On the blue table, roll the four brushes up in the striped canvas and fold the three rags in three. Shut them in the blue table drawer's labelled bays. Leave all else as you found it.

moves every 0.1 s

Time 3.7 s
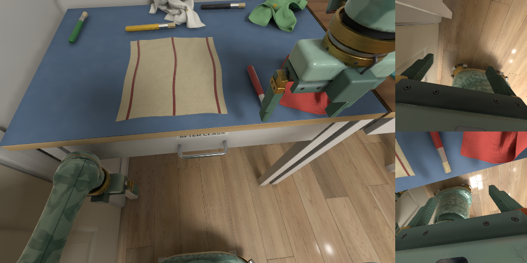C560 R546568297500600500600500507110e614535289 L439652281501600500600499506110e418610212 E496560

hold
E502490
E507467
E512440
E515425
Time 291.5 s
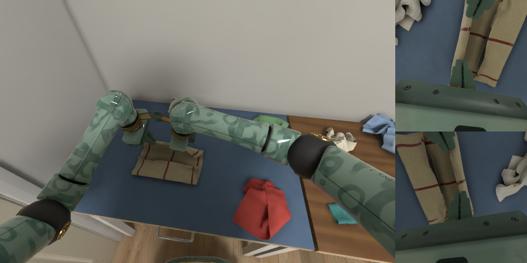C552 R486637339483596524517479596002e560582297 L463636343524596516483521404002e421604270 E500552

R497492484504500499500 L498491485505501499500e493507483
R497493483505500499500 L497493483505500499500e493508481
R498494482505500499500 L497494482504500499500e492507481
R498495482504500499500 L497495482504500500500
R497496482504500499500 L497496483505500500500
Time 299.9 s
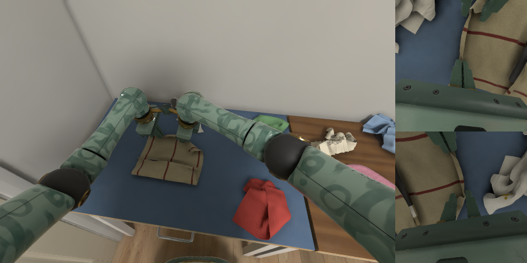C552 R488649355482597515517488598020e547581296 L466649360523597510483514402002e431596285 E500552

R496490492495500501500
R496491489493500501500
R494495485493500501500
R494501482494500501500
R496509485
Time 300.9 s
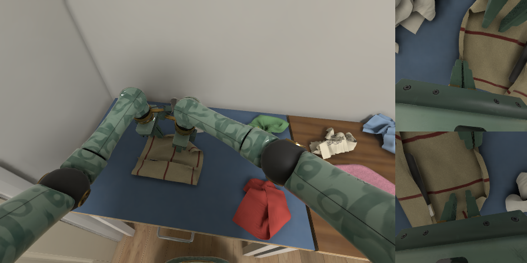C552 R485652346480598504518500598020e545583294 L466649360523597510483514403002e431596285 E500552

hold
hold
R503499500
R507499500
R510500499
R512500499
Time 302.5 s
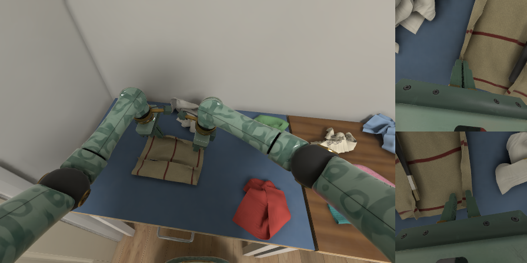C552 R503652348479598506517498599020e563587294 L466649360523597510483514403002e431596285 E500552

R513499504502500499500
R513500503
R513500503501500500500
R512498504502500500500
R512497504
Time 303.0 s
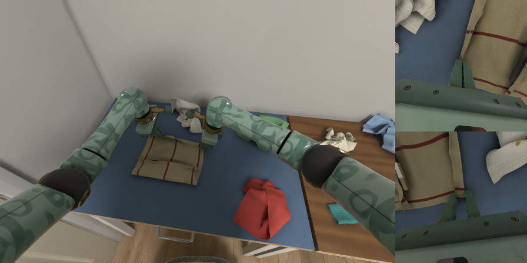C552 R509652350480598509517494598020e568587293 L466649360523597510483514403002e432596285 E500552

R511496503503500500500
R509493502
R506491501502500499500
R502489500
R499488499
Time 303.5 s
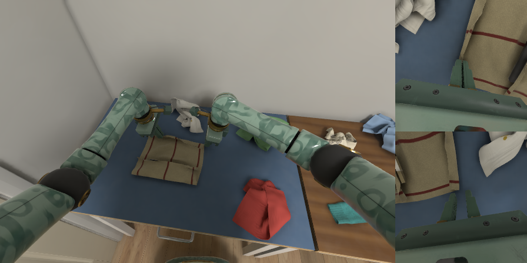C552 R512648350481597512517491598020e573586293 L466649360523597510483514403002e432596285 E500552

R498489499
R499492499
R499496499
R500498500
hold
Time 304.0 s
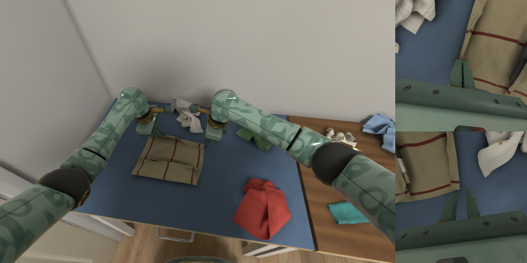C552 R512645350481597512517491598020e573585294 L466649360523597510483514403002e432596285 E500552

hold
R497501500500500500530
R493501501499500500500
R488502502498500501500
R486503502498501501500
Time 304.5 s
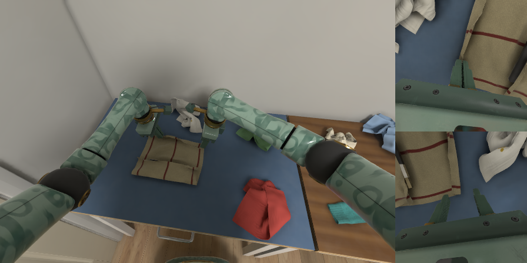C552 R509646351480597510517493598050e570585294 L466649360523597510483514403002e432596285 E500552

R486504503498501500500
R487506503498500500500
R490509502
R494511501499500500500
R497511501
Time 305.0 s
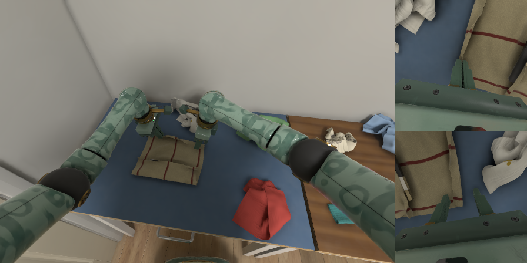C552 R503651352480598507517497598050e561584295 L466649360523597510483514403002e431596285 E500552

R499508501
R499504499
R500501499
hold
hold
R500499500500500500496
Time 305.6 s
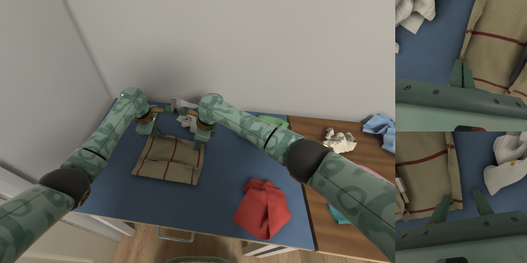C552 R503653352480598507517497598050e560584295 L466649360523597510483514403002e432596285 E500552

hold
R500499500500500500496
hold
R500499499500500500496
hold
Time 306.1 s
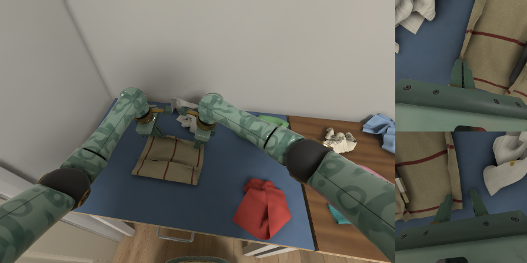C552 R503653353480598507517497598037e559584295 L466649360523597510483514403002e432596285 E500552

R500500500500500500496
R500500500
R500499500501500500496
hold
R500500499500500500496
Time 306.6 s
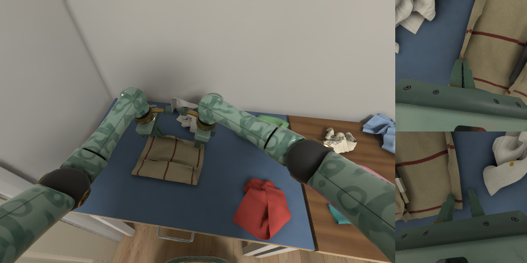C552 R503652353480598507517496598030e560584295 L466649360523597510483514403002e432596285 E500552

hold
R500499500500500500496
hold
R500499500500500500496
R500500499
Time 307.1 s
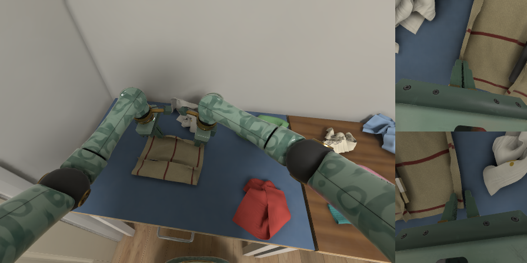C552 R503652353480598507517496598018e559584295 L466649360523597510483514403002e431596285 E500552

R500500499500500500496
hold
R500499500500500500496
hold
R500499500500500501497
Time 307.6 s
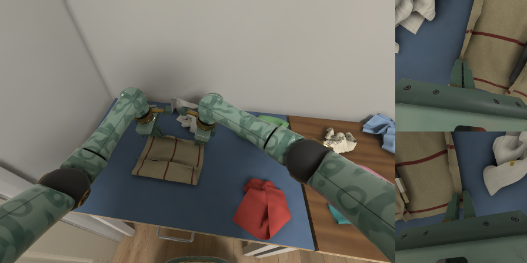C552 R503652353480598507517496598009e559584295 L466649360523597510483514403002e432596285 E500552

hold
R500500499500500500497
R500500499
hold
R500500500500500500506
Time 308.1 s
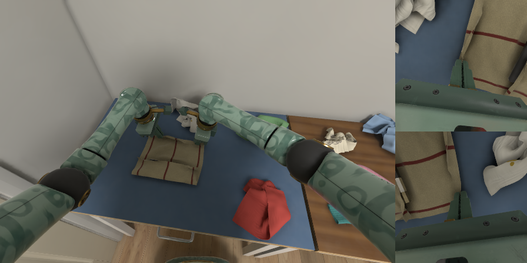C552 R503653353480598507517497598002e560584295 L466649360523597510483514403002e432596285 E500552

hold
R500499499
hold
hold
hold
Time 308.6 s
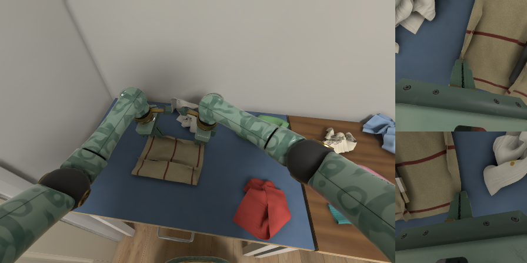C552 R503652352480598507517497598002e560584295 L466649360523597510483514403002e431596285 E500552

R500495499501500500500 L500496499499500500500
R500490497502500499500 L500492499498500500500
R500485495503500499500 L500487498497500500500
R500481494503500499500 L500483496496500501500
R499480493502500500500 L499481494
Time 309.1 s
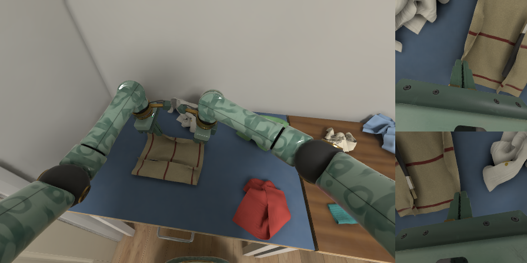C552 R503645351481598511517492598002e564585295 L466643359522597506483510402002e432594286 E500552

R499481491501500500500 L499481493498500500500
R498482489 L498482490
R498482489 L498481489e497505494
R498483488 L498482487
R498484487 L498482487
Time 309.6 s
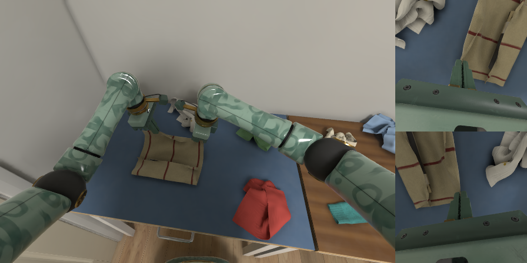C552 R502636345481597512518491598002e569583295 L465633353522597505483509402002e429596284 E500552

R498485486500500499500 L497484486500500501500
R498487485 L497485484
R498488483501500500500 L497487482501500500500
R498489483 L498488481
R497491482501500500500 L497489481501501499500
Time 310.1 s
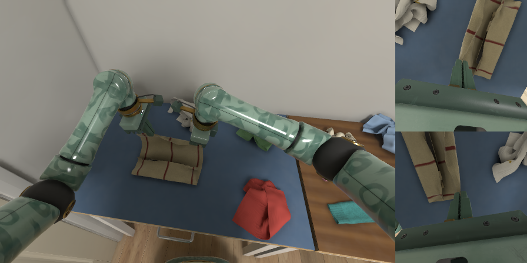C552 R501630338481597514518490598002e573583295 L463626345522597507484510402002e424599280 E500552

R497492482502500499500 L497491481501501499500e489505488
R497494481503500499500 L497493480502500500500
R497495481503500499500 L497495479503500500500
R497497481504499499500 L497497479504500499500
R497498481504499499500 L496498479504500499500
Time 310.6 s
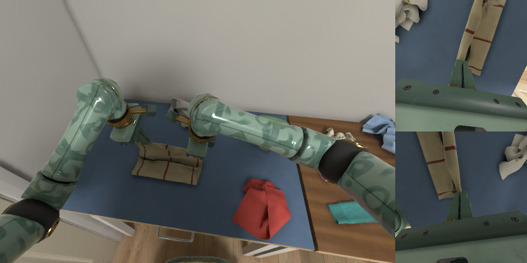C552 R499627327483596520517483597002e575583294 L461623334524596513484517403002e417602271 E500552

R497500481504500499500 L497500479504500499500e492510479
R497502481505500499500 L497502480505500499500e495511476
R497504481506500499500 L497503480506500500500e497511473
R497504482506500499500 L497504480506500500500e497511472
R497506482506500499500 L497507480505500499500e499511470
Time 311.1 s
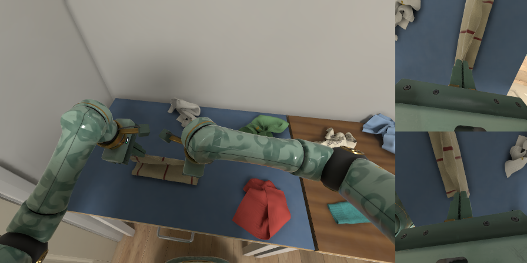C552 R497628318484594529517474595002e576587292 L460624324525594522484526405002e414608258 E500552

R497507483506500499500 L497509482505500499500
R497509484506500499500 L497510482506501499500
R498511484505500499500 L497511482506500499500
R498511485506500499500 L498512483506500499500
R498512486506500499500 L498514485506500499500
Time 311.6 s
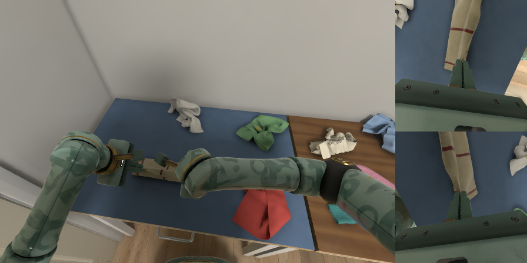C552 R496633309486591540516462591002e575592288 L458631314527591532485537408002e413612240 E500552

R497514488506500499500 L498516487506500499500
R498515489506500499500 L498516488506500500500
R498516490506500499500 L498517489506500500500
R499516491506500499500 L499518490506500499500
R499517493506500499500 L499519492506500499500e501496471
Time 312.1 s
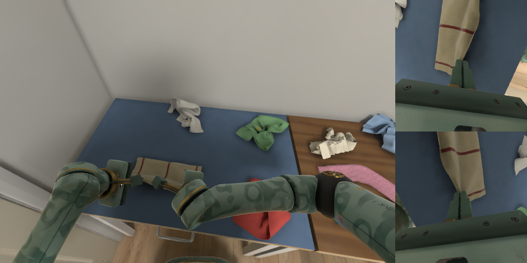C552 R495642303488586550515452587002e573597283 L457640308528586542485547413002e413612223 E500552

R499517495506500499500 L499518493506500499500e502496475
R499514496504500500500 L499515495505500499500e501497481
R500510497503500500500 L499511497503500499500
R500505499 L500506498
hold
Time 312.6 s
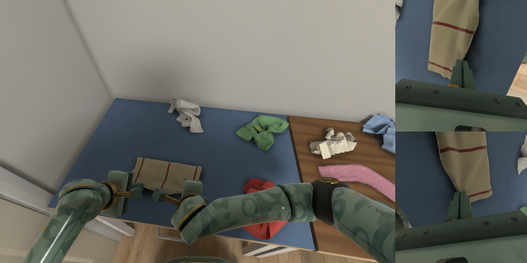C552 R494648302489583555515447583002e572599280 L457646306529583547486553416002e413610214 E500552

hold
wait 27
R501501500 L500502501
R501503500 L500504501
R501505501 L500506502501500500500
R500506501 L500507502
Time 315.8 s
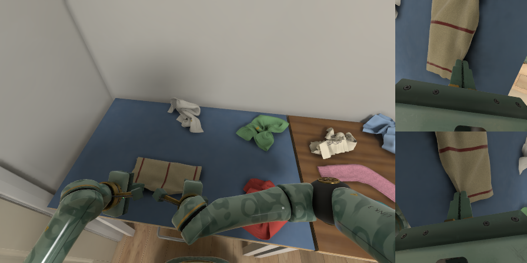C552 R494648302489583555515447583002e572599280 L457647306529583547486553416002e413610214 E500552

R500506501 L500506502
R500504501 L500504501
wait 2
L500500500
hold
R500500499500500500514 L501500500500500500514
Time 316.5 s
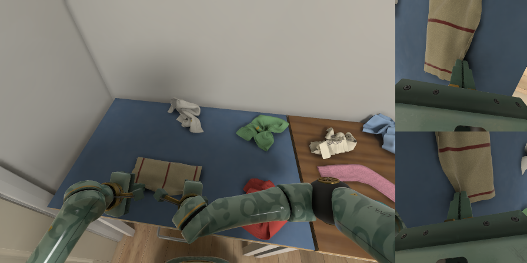C552 R494651303489583555515447583002e572599280 L457650307529583548486553416002e413610214 E500552

hold
L500499500
hold
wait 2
R500499497499500500500 L499499497499500500500
R499498494498500500500 L499497494498500501500
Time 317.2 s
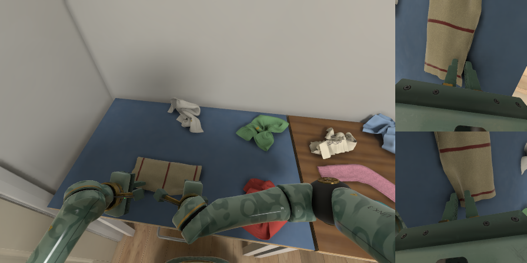C552 R494650302489583554515447584016e572600280 L457650307529583547486553416016e413610214 E500552

R499495493497500501500 L499494493497501501500
R499493492496500501500 L498492492497501501500
R500490493494500501500 L498490493495500501500
R500488493493499501500 L498489495493500501500
R501488495493500501500e503495505 L498488497493500501500e501503513
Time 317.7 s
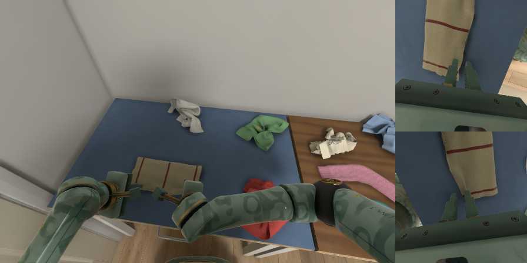C552 R494646299487587547515455588016e573600280 L456645303528587540484545412016e411610216 E500552

R501489496494500501500 L498488498493500501500e502503512
R501490497495500501500 L498490498495500501500
R501493497496500501500 L499492498496500501500
R501496499
hold
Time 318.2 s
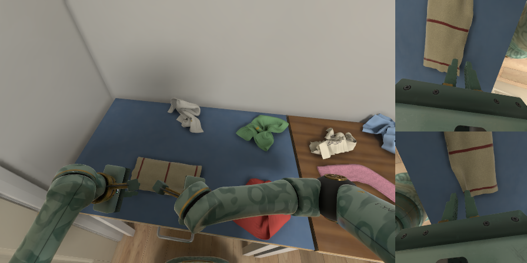C552 R495642297485591540516463591016e574598282 L455641303527591533484538409016e411611221 E500552

L500500500
hold
R501499500 L500499500
R506494502498500499500 L502494501500500501500
R513487505496501498500 L505488504499499502500
R522480507495501498500 L509481506499499503500
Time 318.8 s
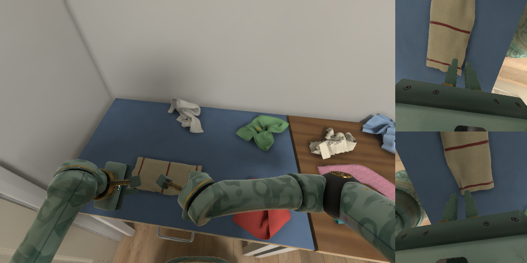C552 R497639298487592537516465592016e576597283 L456639303525591532484537408016e412612224 E500552

R530475510494501498500 L512477508499499503500e514507526
R534475510493501497500 L513477508499498503500
R536478508493501497500 L514480507498498503500
R538484505494501498500 L514485506498499503500
R541491502495501499500 L516490505498500503500
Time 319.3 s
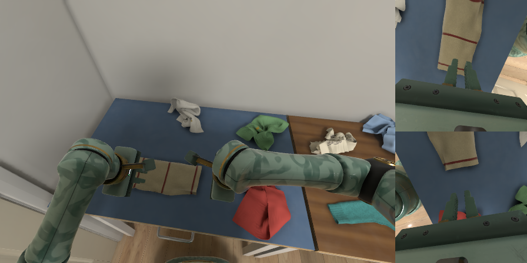C552 R517627303491596526517476596016e591587286 L464627307519594530484533407016e420614237 E500552

R543496500496501499500 L518495504497500502500e520503518
R544498499497500499500 L518497503497500501500e519503515
R545499499497500499500 L517498503497500501500e510500518
R545499499497500500500 L517498503497500501500e501496522
R545499498496500500500 L517499503497499501500e497494524
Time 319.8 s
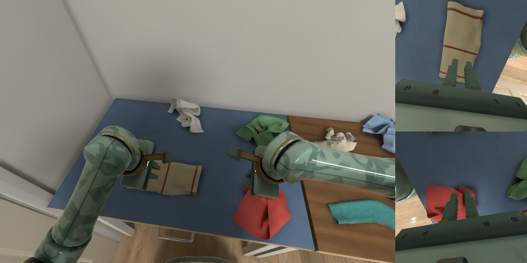C552 R541626302491598520516481597016e613579275 L473626309516596525483527405016e426614248 E500552

R545499498496501499500 L517498503497499501500e496492525
R544500498497501499500 L518498503497500501500e496491526
R544500499497500500500 L518498503497500501500e497490526
R544499499497500500500 L517498503497500501500e498490526
R545499499497501499500 L517498503497500501500e499488527
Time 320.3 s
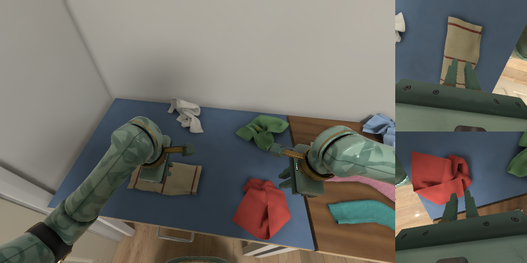C552 R563626301492599515517486598016e630567259 L482625311514597520483522404016e425610262 E500552

R545499498497501499500 L517498503497500501500e500487527
R543499498496500500500 L517497503497500501500e501487525
R535499499497500500500 L514498502e502489520
R525499499 L510498502499500500500e502492514
R513499499 L505499501
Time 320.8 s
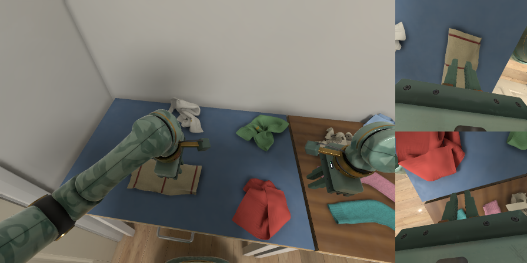C552 R584625301493599510517491598016e637554247 L490624312511598516483518403016e425604273 E500552

hold
hold
R500500500
B500500499
B500500490
B500500473
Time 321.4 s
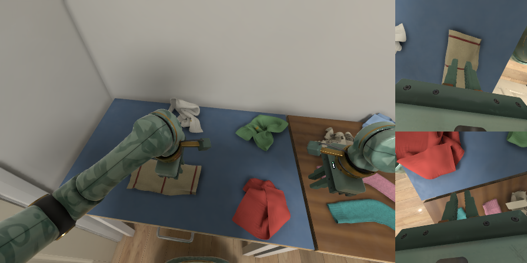C552 R584625301493599510517491598016e638553246 L490625312512598516483518403016e426604274 E500552

B500500456
B500500444
B500500439
B500500442
B500500453
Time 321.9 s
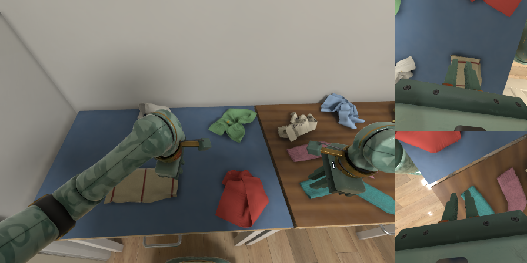C552 R584625301493599510517491598016e637553246 L490624312512598516483518403016e426604274 E500552

B500500469
hold
hold
L500500499500500500514 B500500500
L506502494499501501500e499496506
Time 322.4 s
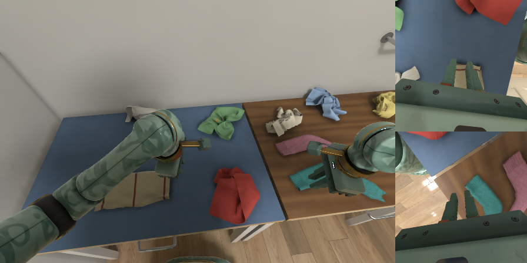C552 R584625301493599510517491598016e638553246 L490625312512598516483518403030e426604274 E500552

L513504487498502502500e500492512
L519508480496502503500e503489517
L525510474495503503500e509487520
L527511472495504504500e516488518
L528511471494504504500
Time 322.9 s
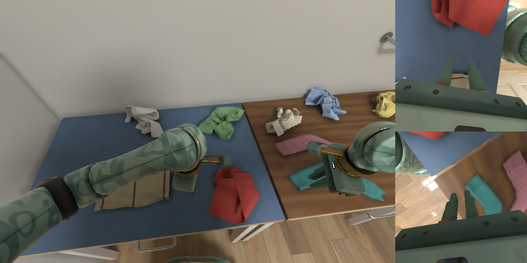C552 R584625301493599510517491598016e638553246 L501629301506599509477511403030e429598282 E500552

L528511471494503504500
L527510472495503504500
L522508477496503503500e522498504
L515506484497502502500e514495506
L508503491e507496505
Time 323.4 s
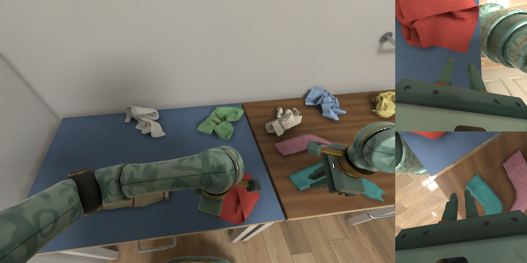C552 R584625301493599510517491598016e637553246 L512634289500600501472501404030e442597285 E500552

L502500497499501500500
hold
hold
hold
hold
L500506499
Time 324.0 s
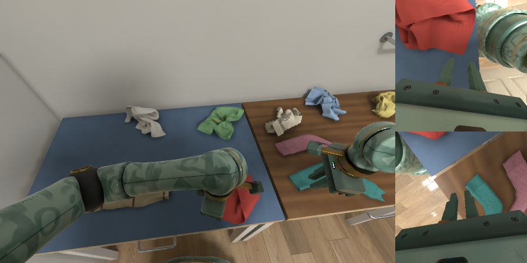C552 R584625301493599510517491598016e638553246 L513634288500600500471500404030e443596286 E500552

L501512498500501500500
L502519498
L502524497500502499500
L502526497500502499500
L502525498500502500500
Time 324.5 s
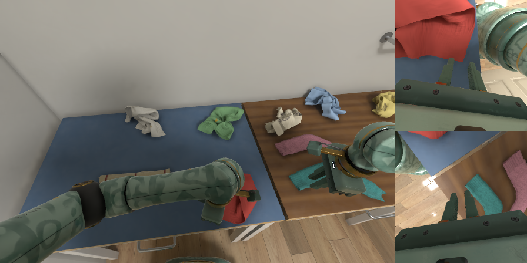C552 R584625301493599510517491598016e638553246 L514645286500600500469500405030e443602279 E500552

L502521498500502500500
L501515498
L500507499
L500502499
hold
hold
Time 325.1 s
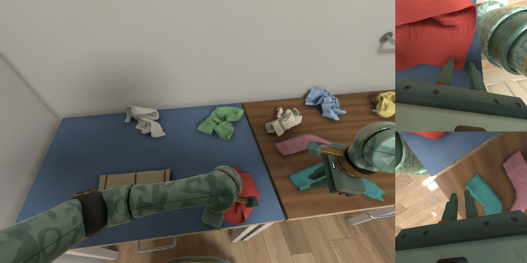C552 R584625301493599510517491598016e638553246 L515652286500600500467500406030e443604276 E500552

hold
L500500500
L500501500
L500502500
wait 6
L500502500500500500496
hold
L499502499499500500496
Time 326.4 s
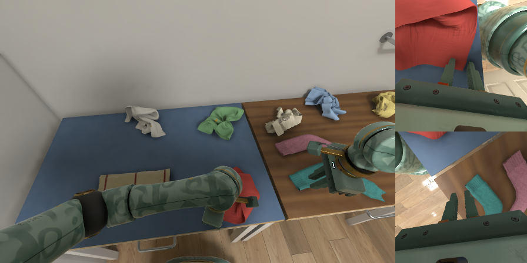C552 R584625301493599510517491598016e638553246 L515652286500600501467501406026e443604276 E500552

hold
L499502499499500500496
hold
L499502499500500500496
hold
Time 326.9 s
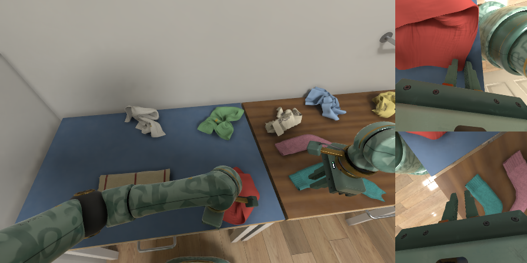C552 R584625301493599510517491598016e638553246 L515652286501600500467500406016e443604276 E500552

L499502499499500500496
hold
L499502499500500501497
hold
L500502499500500500497
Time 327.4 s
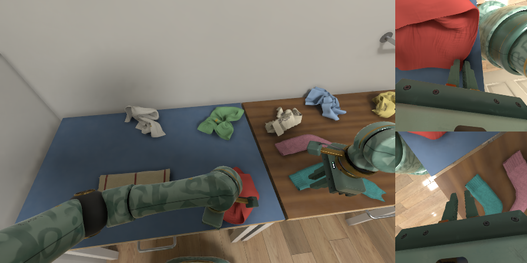C552 R584625301493599510517491598016e638553246 L515652286500600500467501406009e443604276 E500552

hold
L499501499499500500497
hold
L500502500
L499502500500500500506
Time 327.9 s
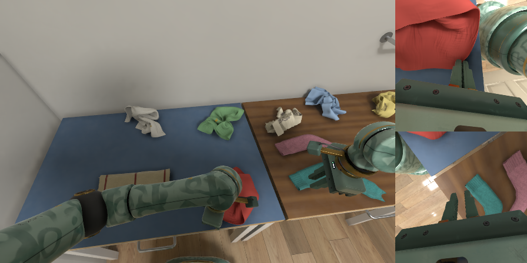C552 R584625301493599510517491598016e638553246 L515652286500600500467500406002e443604276 E500552

hold
hold
hold
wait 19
R499499503500499502500 L499494503500499500500
R497498507500497505500 L499485506501499499500
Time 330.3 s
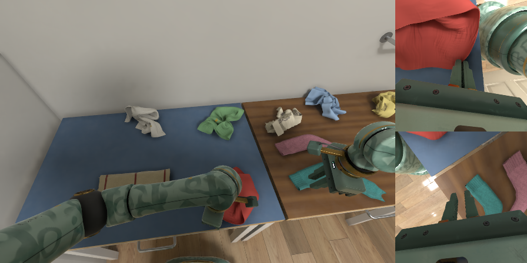C552 R584625301492599510516491598016e638553246 L515651286501600500467500406003e443604276 E500552

R495497511500496508500 L500473510501498498500
R494496514500495511500 L500466512501497498500
R494496516500494512500 L499463514501496498500
R493496515500494512500 L499464514502496498500e498483518
R492496514500495512500 L498464514502497498500e498482519
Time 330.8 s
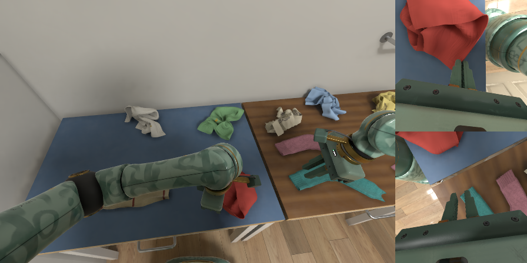C552 R581624308473596508508494599016e637554247 L515634293505600503473504404003e441597285 E500552

R492496513500495512500 L498463514503497498500e497479521
R491497513500496512500 L497463516504496498500e496477522
R490497513499498513500 L496462517504496497500e495474521
R489498512499498513500 L496462517505496497500e494473520
R488498511499498513500 L495463517505496498500e495472519
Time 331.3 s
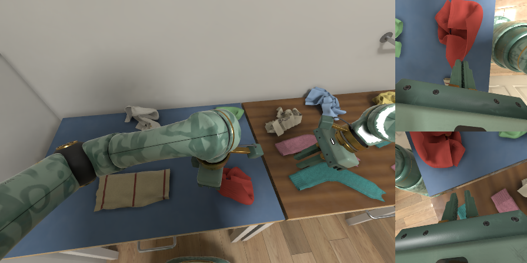C552 R576622315451587504503497600016e635558251 L513614301509599511480512403003e439584296 E500552

R489498510499498513500 L495464517505496498500e495472517
R489497510500498513500 L495463517505496498500e494472515
R489497510500498513500 L495463517505496497500
R489497510499498513500 L495463517505496497500
R489497511499498513500 L494464517505496498500
